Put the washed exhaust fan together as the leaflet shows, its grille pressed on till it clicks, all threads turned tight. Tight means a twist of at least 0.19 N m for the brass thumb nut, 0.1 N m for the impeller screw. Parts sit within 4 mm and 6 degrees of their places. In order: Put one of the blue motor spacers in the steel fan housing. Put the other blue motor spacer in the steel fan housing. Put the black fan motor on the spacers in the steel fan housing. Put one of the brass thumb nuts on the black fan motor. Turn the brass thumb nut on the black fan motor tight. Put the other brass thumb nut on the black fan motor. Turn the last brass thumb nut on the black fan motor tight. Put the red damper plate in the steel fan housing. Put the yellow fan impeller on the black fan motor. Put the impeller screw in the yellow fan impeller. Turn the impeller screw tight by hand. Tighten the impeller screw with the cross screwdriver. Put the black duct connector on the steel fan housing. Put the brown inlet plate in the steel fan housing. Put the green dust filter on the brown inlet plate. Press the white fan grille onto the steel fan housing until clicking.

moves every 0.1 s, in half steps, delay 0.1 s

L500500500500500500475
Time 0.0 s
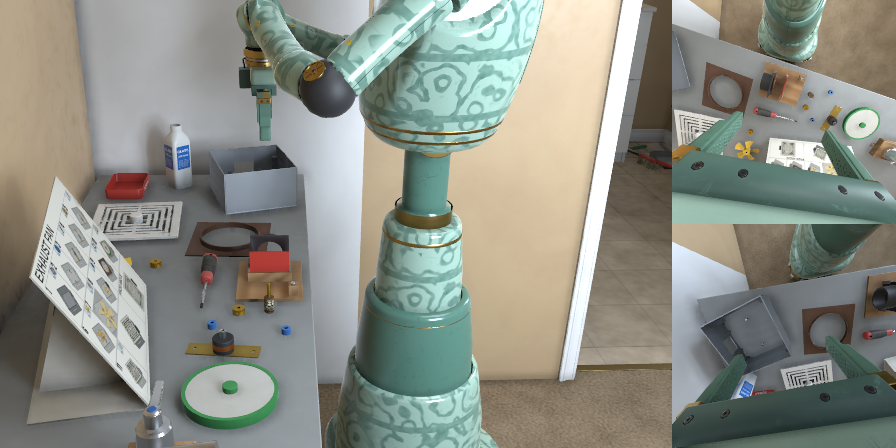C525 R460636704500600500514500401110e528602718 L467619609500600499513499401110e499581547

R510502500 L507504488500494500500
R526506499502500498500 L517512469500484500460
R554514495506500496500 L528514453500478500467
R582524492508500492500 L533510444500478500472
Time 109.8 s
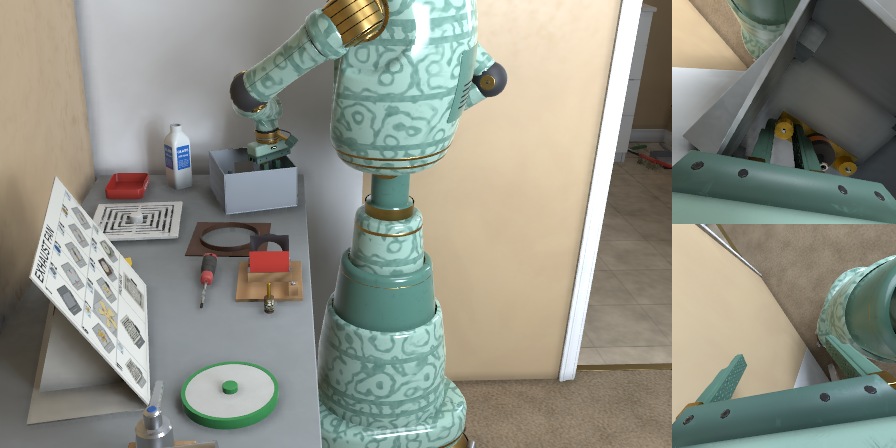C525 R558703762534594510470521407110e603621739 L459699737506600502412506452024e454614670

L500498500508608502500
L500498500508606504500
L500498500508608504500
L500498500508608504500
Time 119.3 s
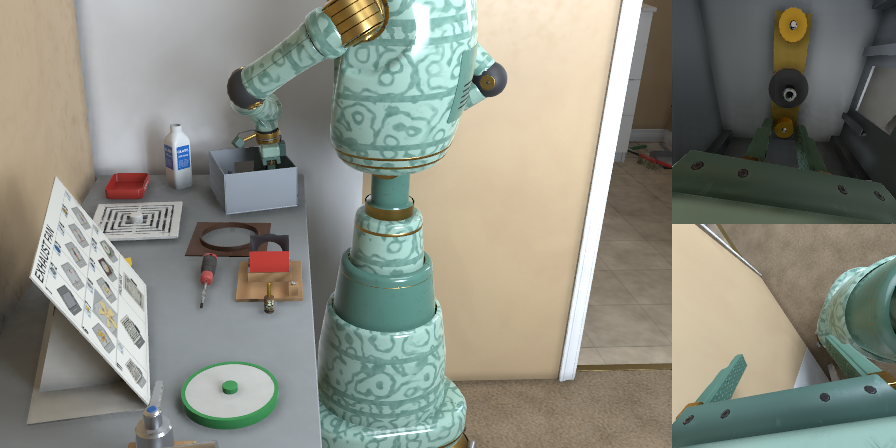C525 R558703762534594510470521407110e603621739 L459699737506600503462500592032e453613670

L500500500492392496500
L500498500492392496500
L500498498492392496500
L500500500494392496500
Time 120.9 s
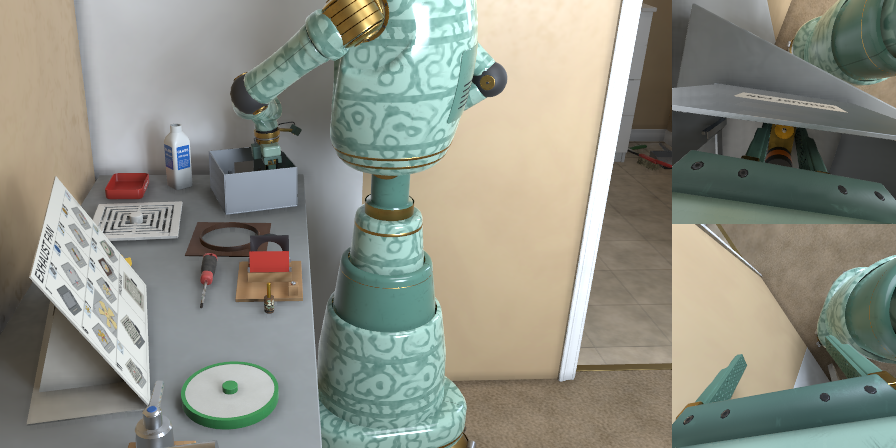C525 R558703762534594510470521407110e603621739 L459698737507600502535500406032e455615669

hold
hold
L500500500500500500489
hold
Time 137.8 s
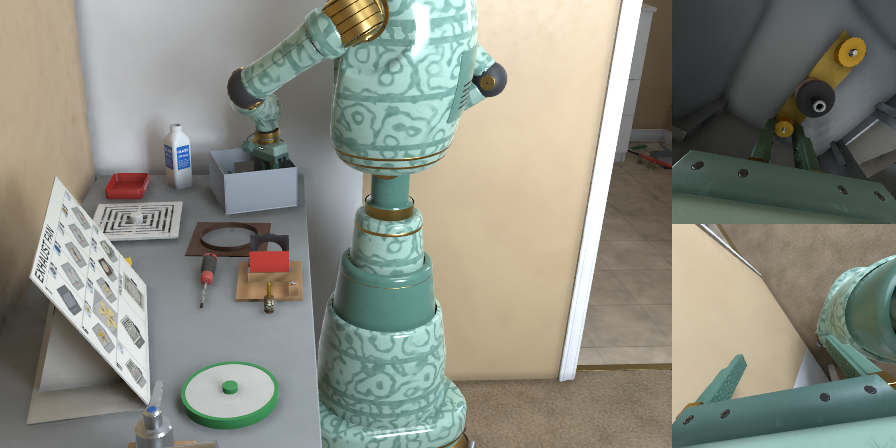C525 R558703762534594510470521407110e603621739 L459699737506600503439502580024e453613670

L500500500508608504500
L500498500508608506500
L500498500508610506500e496492502
L500498500508610504500
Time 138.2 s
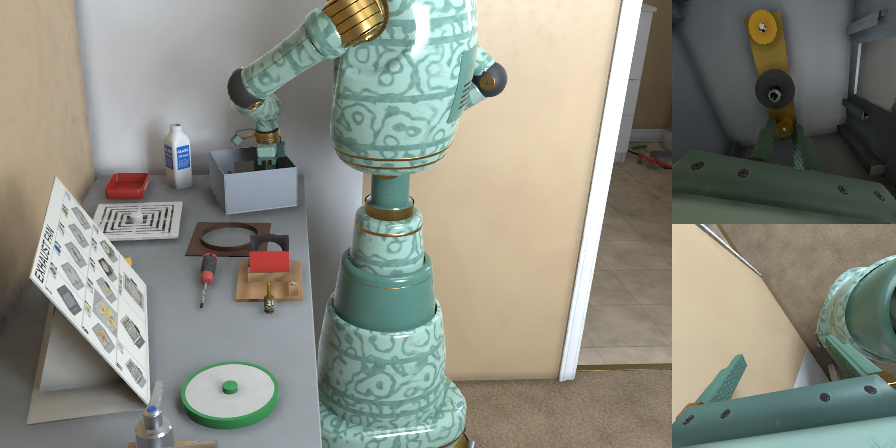C525 R558703762534594510470521407110e603621739 L459699737506600502526496597024e453612670

L500498500508600502500
L500498500506562502500
hold
L500498500500504500500
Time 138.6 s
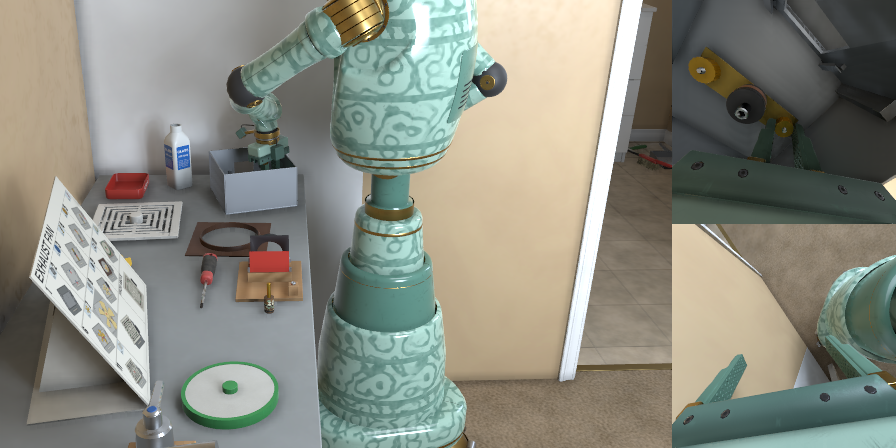C525 R558703762534594510470521407110e603621739 L459699737506600503567494574024e452612670

L500498500500502500490
hold
hold
hold
L500498500500502500500
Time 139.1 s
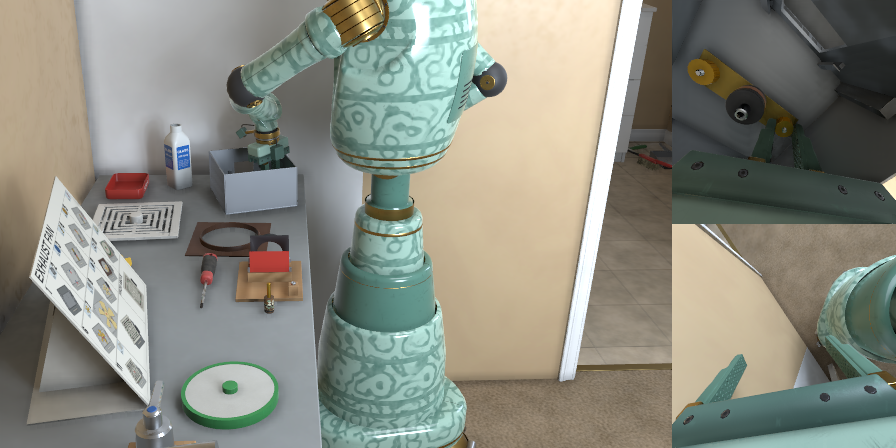C525 R558703762534594510470521407110e603621739 L459699737506600503568494573024e452612670

L500498500502512500500
L500498500502524500500
L500498500502532500500
L500498500504534500500
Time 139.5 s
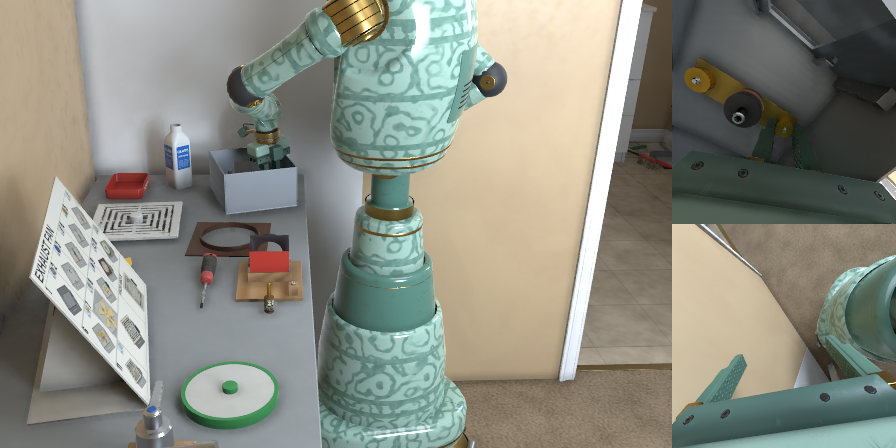C525 R558703762534594510470521407110e603621739 L459699737507600502576494564024e452612670

L500498500504534502500
L500498500504530500500
L500498500502518500500
hold
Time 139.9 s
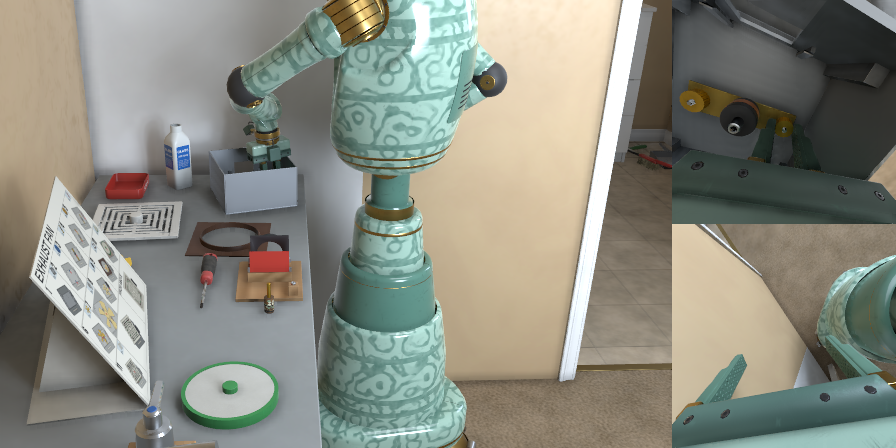C525 R558703762534594510470521407110e603621739 L459699737507600502589493546024e452612670

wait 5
L500498500500502500500
hold
hold
L500496500502514500500
L500496500502524500500
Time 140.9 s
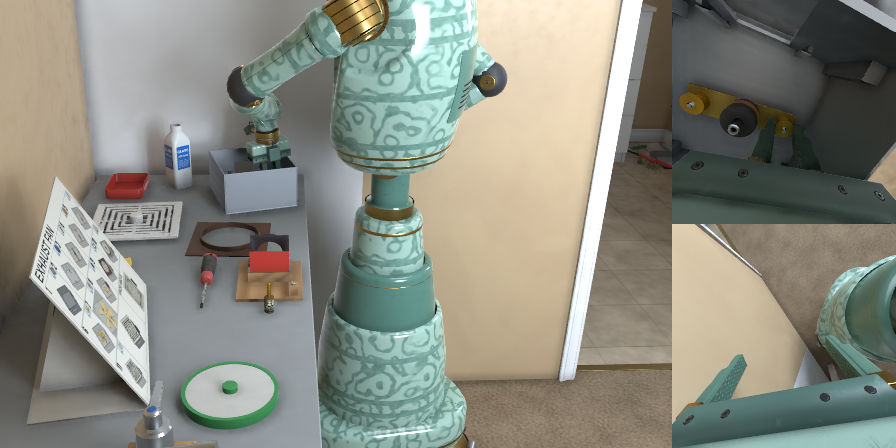C525 R558703762534594510470521407110e603621739 L459699737507600502591493542024e452612670

L500496500502518500500
hold
hold
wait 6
L500496500500502500510
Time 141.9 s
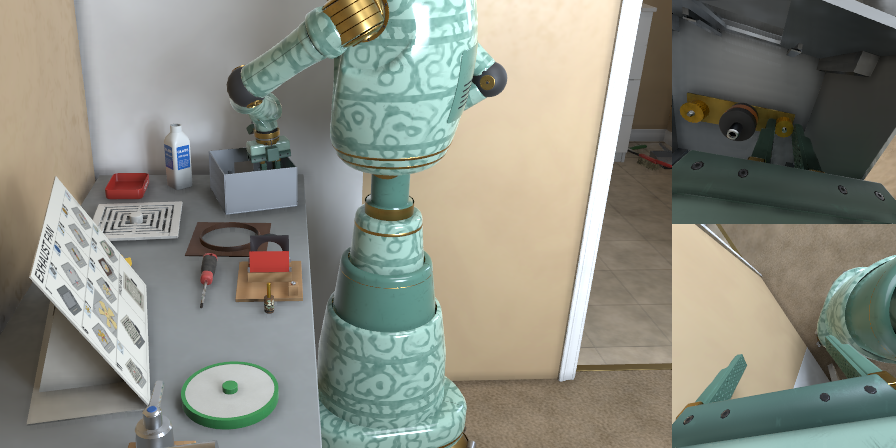C525 R558703762534594510470521407110e603621739 L459699737507600502593493535024e452612670

hold
hold
hold
L502490498
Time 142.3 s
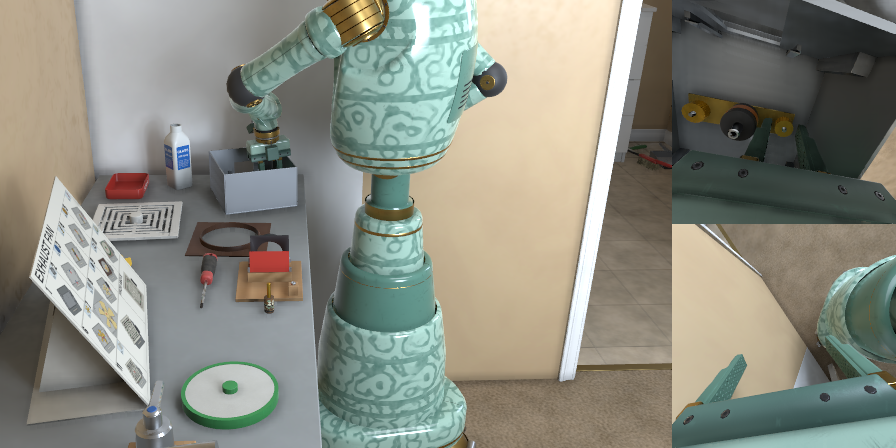C525 R558703762534594510470521407110e603621739 L459698737506600502593493535034e452612670

L502472498
L500444500e472466491
L500414500e461448490
L498396498500498500500e459438488
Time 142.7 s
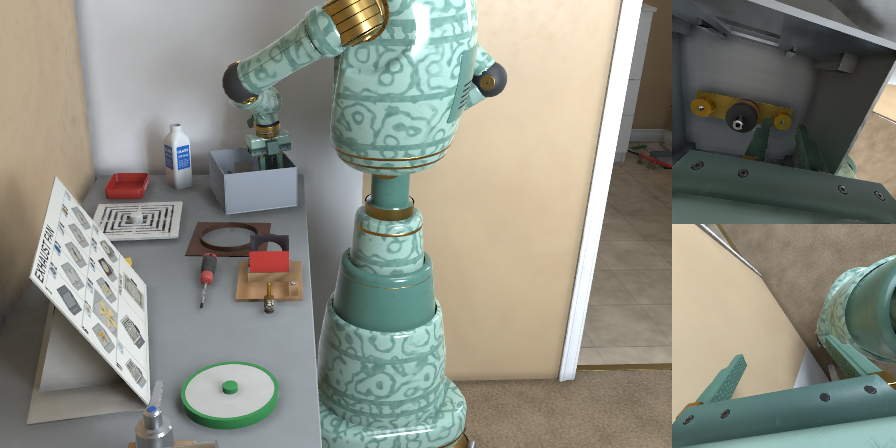C525 R558703762534594510470521407110e603621739 L459692737506600503594493535034e449608669

L496388496500494498500e461432486
L485404479498484498513
L468434453496472498500
L453460432496464498523
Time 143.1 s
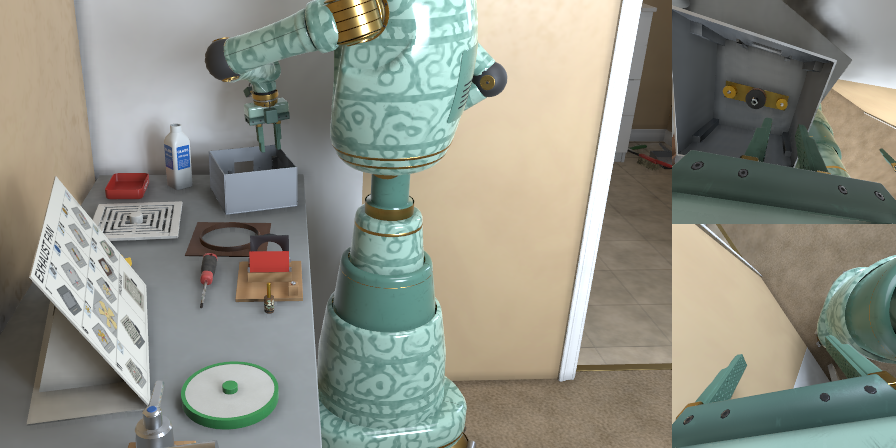C525 R558703762534594510470521407110e603621739 L458670735506600503591493540042e441595665

L444478417496460498500
L442486411496460498518
L444490413496462498500
L448492414496462498513
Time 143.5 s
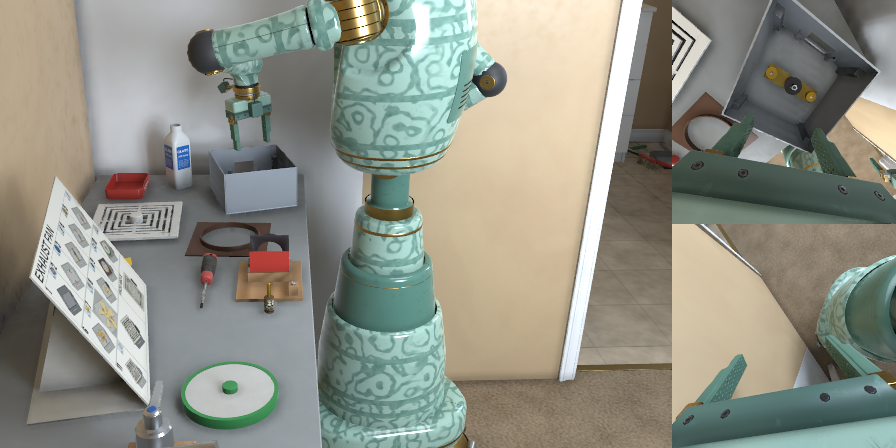C525 R558703762534594510470521407110e603621739 L447664719506600503577493564083e435588648

L456492416496462498500
L472496421496462498504
L491500428498460498500
L505502436498462498500
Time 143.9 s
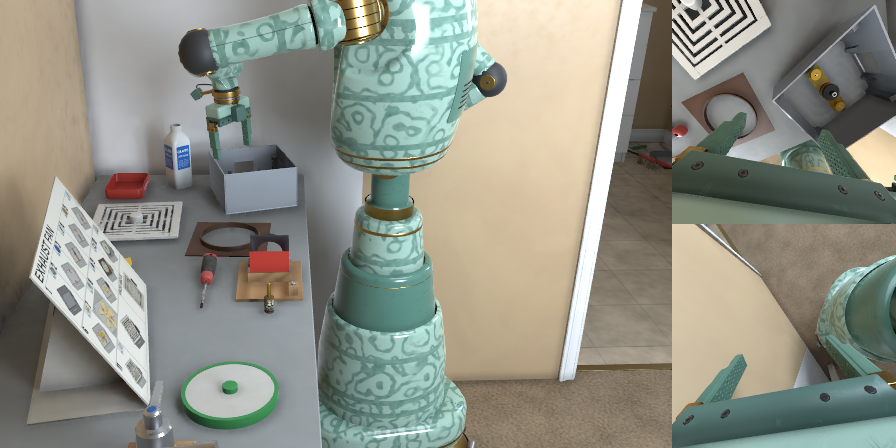C525 R558703762534594510470521407110e603621739 L438663701507600503555494583100e434585631

L515504439498462498500
L519506441498462498500
L521506441500462496500
L521506441500462496500
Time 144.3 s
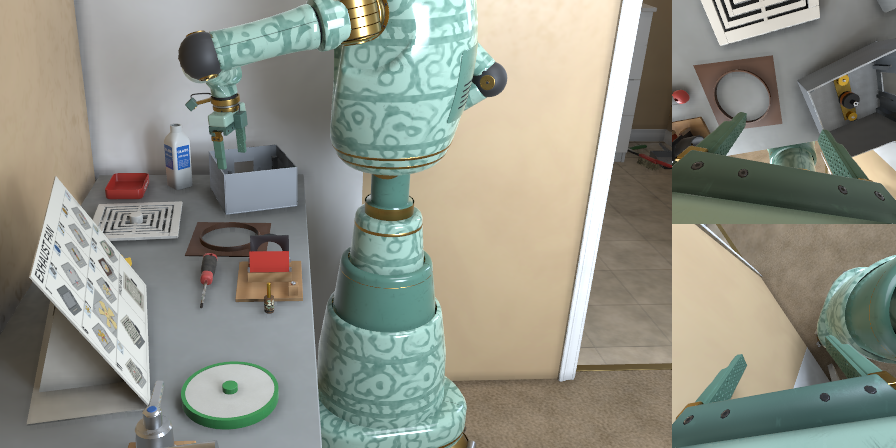C525 R558703762534594510470521407110e603621739 L440663688507600504529494595100e437584617

L521506441500462498500
L521506441498462498500
L521506441498462496500
L521506443500462496500
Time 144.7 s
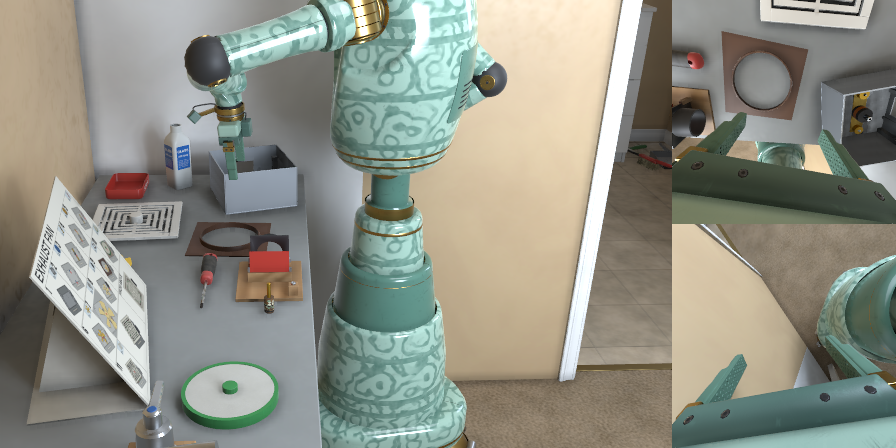C525 R558703762534594510470521407110e603621739 L444665675507600506501494600100e443584604

L521506441500462498500
L521506441500462498500
L519506441500462498500
L519506441500462496500
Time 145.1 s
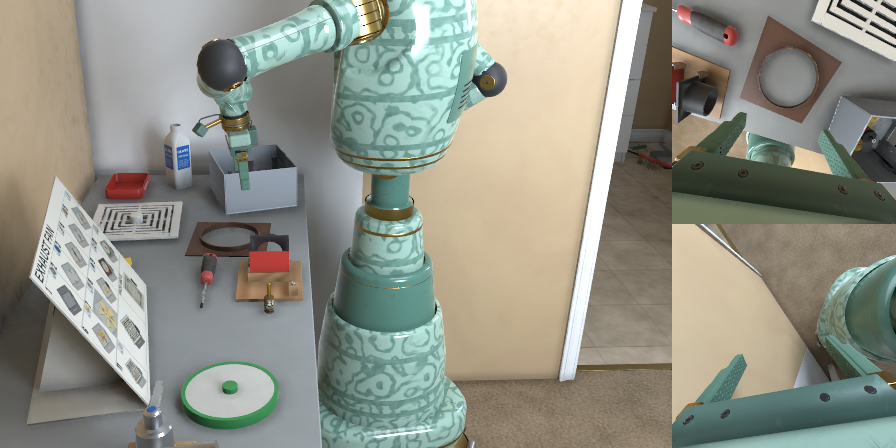C525 R558703762534594510470521407110e603621739 L449666662507599508472494596100e452583591

L521506441498462496500
L521506441498460498500
L519504443500462498500
L519504443500462498500
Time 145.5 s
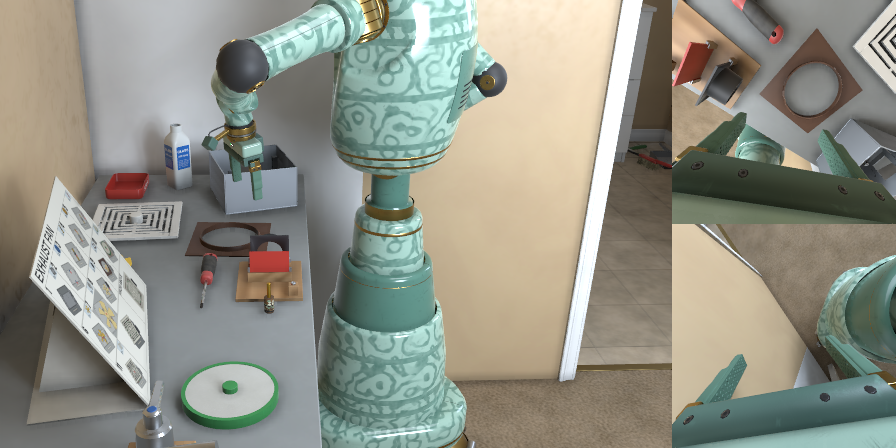C525 R558703762534594510470521407110e603621739 L453668649506599509445495584100e462580580

L519506441500462498500
L519506441500462498500
L519506441500462496500
L519506441500462496500
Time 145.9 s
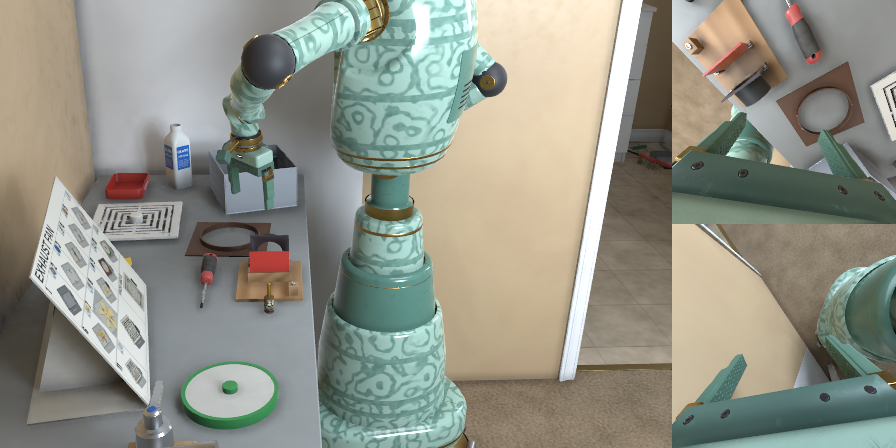C525 R558703762534594510470521407110e603621739 L457669636504599511424496565100e475576572

L519506441500462498500
L519506441500462498500
L519506441500462498500
L519508443500462498500e549480486
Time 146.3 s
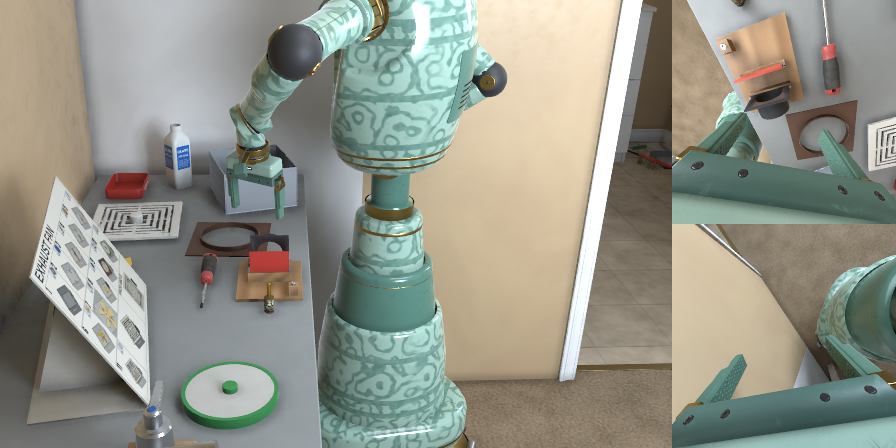C525 R558703762534594510470521407110e603621739 L462670623503599512408498540100e486570567

L519510445500462498500e546484490
L520514453500462498500e536486492
L522522463500462498500e520494497
L519524473500468498500
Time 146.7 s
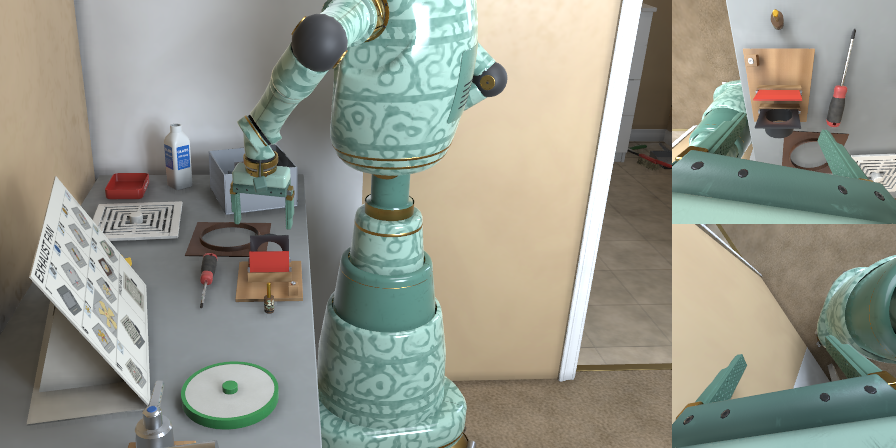C525 R558703762534594510470521407110e603621739 L466673612500599513401499513100e496566564

L513518481500478498500
L508510490500486500500
L504504496
hold
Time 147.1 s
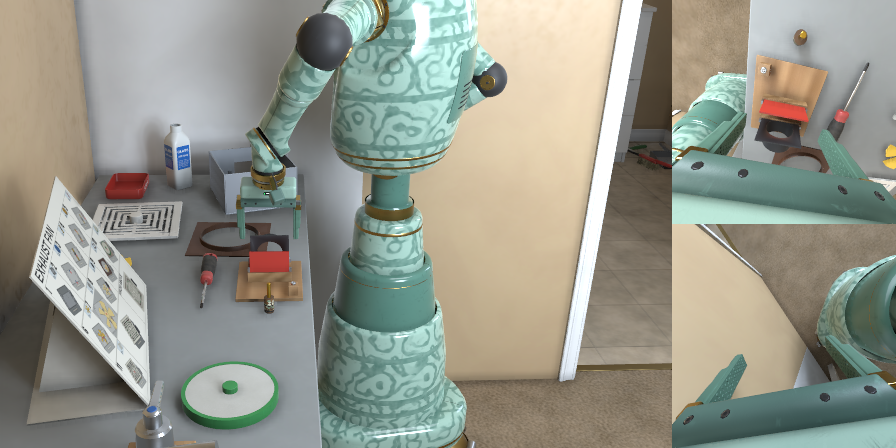C525 R558703762534594510470521407110e603621739 L469677607499599513400499494100e497566564

hold
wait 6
L500502500
hold
hold
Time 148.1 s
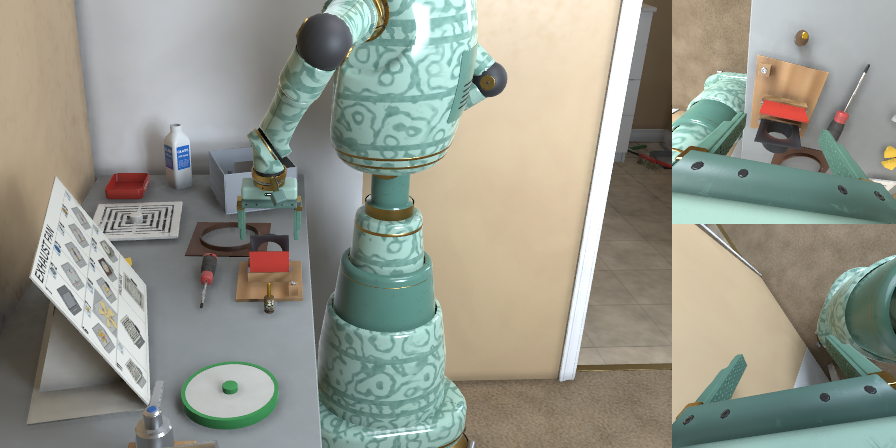C525 R558703762534594510470521407110e603621739 L469677607498599513400499494100e497566564

hold
L498528498500500498500
L498554496
L498560498498500498500
L500550500
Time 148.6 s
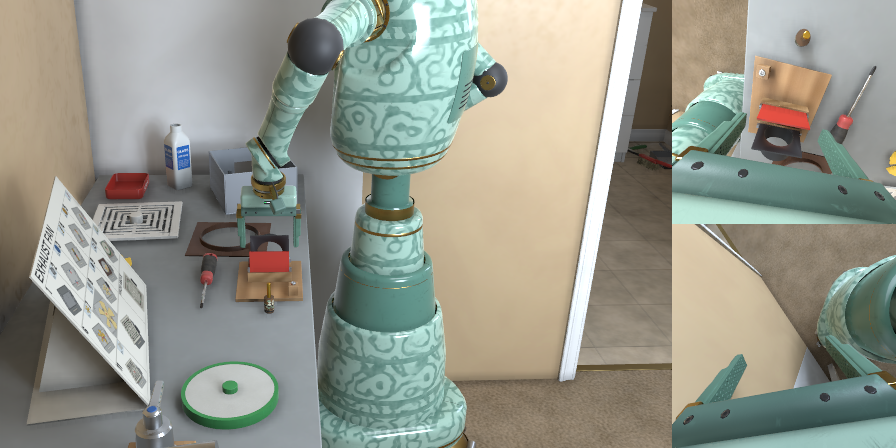C525 R558703762534594510470521407110e603621739 L469683607499599513400500494100e492569565

L500534500500498500500
L502518500
L502506500500500500500
hold
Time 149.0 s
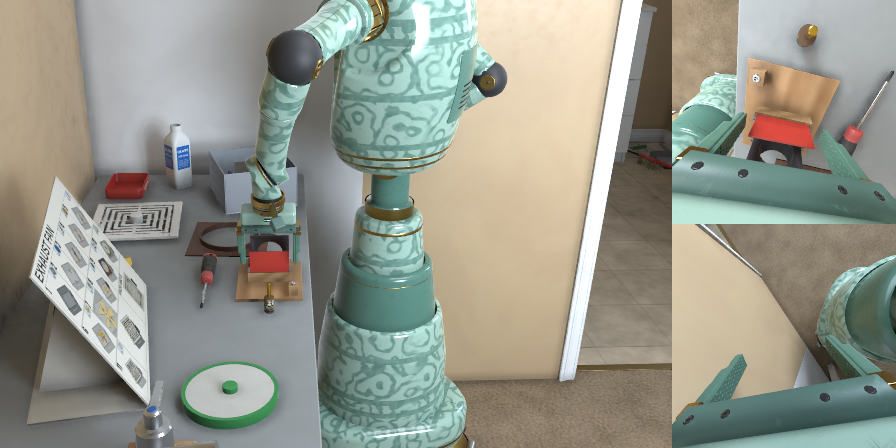C525 R558703762534594510470521407110e603621739 L469691607500599512400500493100e484573568

L498500500
hold
L500500500500500500479
hold
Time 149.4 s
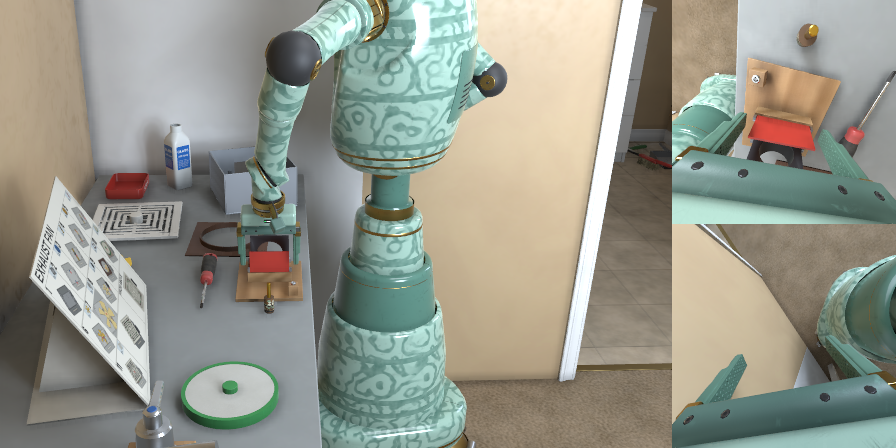C525 R558703762534594510470521407110e603621739 L469691607500599512400500493100e484574568

hold
hold
hold
L500498500500500500496
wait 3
L500482500
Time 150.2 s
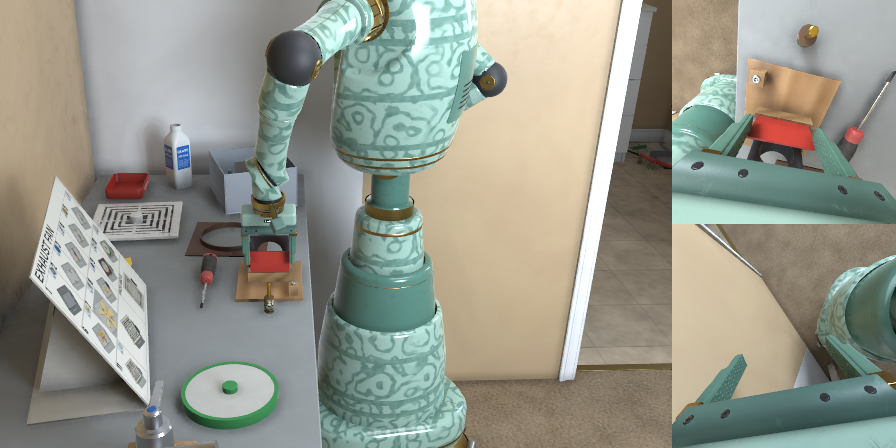C525 R558703762534594510470521407110e603621739 L469691607500599512400500494083e484573568

L500458500
Re500500502 L500426502e551454484
L496406504e561442485
L479408521500502500500e546460492
